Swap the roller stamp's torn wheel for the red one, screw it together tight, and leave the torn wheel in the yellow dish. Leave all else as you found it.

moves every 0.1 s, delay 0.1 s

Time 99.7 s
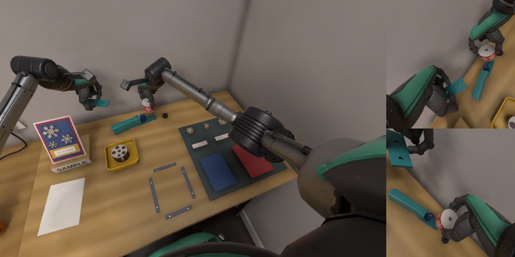C550 R459620381500600500441500581046t515515625i524576625m507576625r490543556l478541551e539576308 L417603362500600500496500400015t517474607i518434608m506456564r490458558l478459552e409574256

hold
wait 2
R500500499
R500503499
R500505500
R500506500
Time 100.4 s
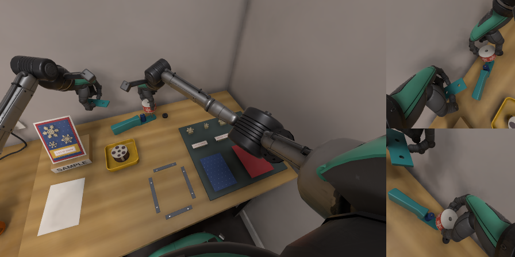C550 R459621381500600500441500581046t515515625i524576625m507576625r490543556l478541551e538576308 L417603362500600500496500400015t517474607i518434608m506456564r490458558l478459552e409574256

R500505500
R500506499
R500506499
R500506499
R500505500
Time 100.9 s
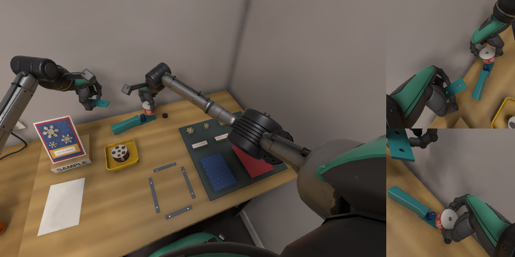C550 R459624381500600500441500581046t515515625i524576625m507576625r490543556l478541551e538577307 L417603362500600500496500400015t517474607i518434608m506456564r490458558l478459552e409574256

R500505500
R500505500
R500505500
R500505500
R500505500
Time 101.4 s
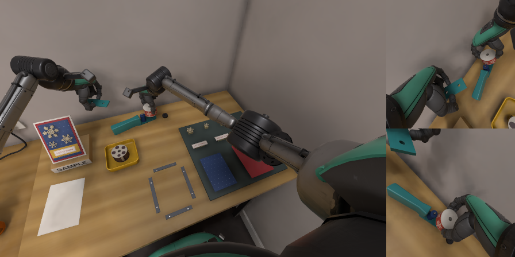C550 R459627381500600500441500581046t515515625i524576625m507576625r490543556l478541551e537577307 L417603362500600500496500400015t517474607i518434608m506456564r490458558l478459552e409574256

R500505500
R500505500
R500506500
R500506500
R500506499
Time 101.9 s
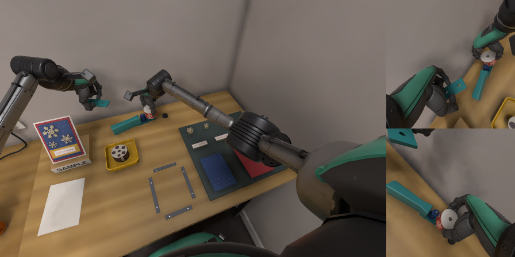C550 R458630381500600500441500581046t515515625i524576625m507576625r490543556l478541551e537578306 L417603362500600500496500400015t517474607i518434608m506456564r490458558l478459552e409574256

R500505499
R501505500
R501505500
R500506500
R500506499
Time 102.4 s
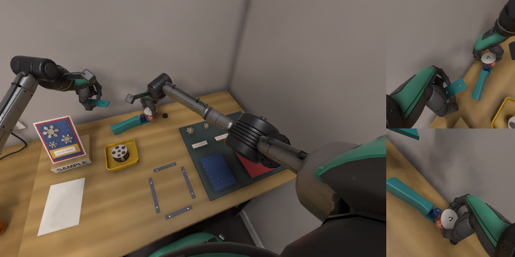C550 R459633381500600500441500581046t515515625i524576625m507576625r490543556l478541551e536578306 L417603362500600500496500400015t517474607i518434608m506456564r490458558l478459552e409574256

R500504500
hold
R500499500
hold
hold
